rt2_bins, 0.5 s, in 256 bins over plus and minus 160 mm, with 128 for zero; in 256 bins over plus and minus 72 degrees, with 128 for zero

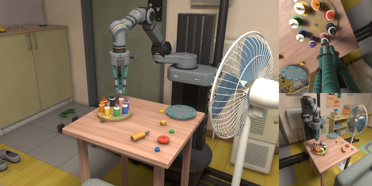R 550 -172 109, 0 0 -100, 15 -99 0, 19. Base. Camera 1534 492 550, -81 -46 -36, -49 87 0

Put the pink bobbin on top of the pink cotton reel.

0 127 129 124 128 128 128 225 128 128 128
